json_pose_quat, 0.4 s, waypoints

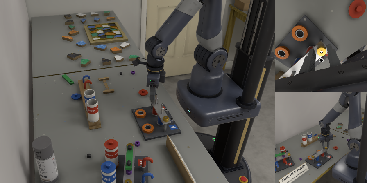R 327 33 85, 0 0 -100, -45 -89 0, 29. Base. Camera 702 975 808, -25 -78 -57, -96 30 2
{"arm": {"position": [0.327, 0.033, 0.085], "rotation": [0.001, 0.972, -0.234, 0.002], "gripper": 0.029}, "base": [0.000, 0.000, 0.000]}

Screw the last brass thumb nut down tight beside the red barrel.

{"arm": {"rotation": [0.001, 0.979, 0.204, -0.001]}}
